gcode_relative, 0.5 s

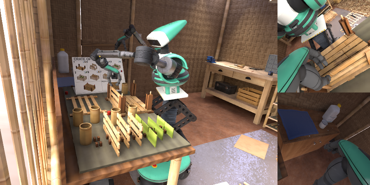R 387 -420 334, 0 1 -100, 82 -57 0, 96, tips 15 -12 123, 21 106 124, 4 106 125, -13 107 122, -28 104 102. L 441 179 165, -6 0 -100, 96 27 -5, 25, tips 15 -28 124, 23 -69 125, 6 -67 125, -10 -40 66, -21 -39 59. Base. Camera 445 1340 512, -14 -94 -32, -99 12 8

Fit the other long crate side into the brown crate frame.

T2 G91 G1 X0.1 Y0.0 Z10.0 A0.0 B0.0 C0.0 S24.2
T2 M100 (index) 0.4 1.5 0.3
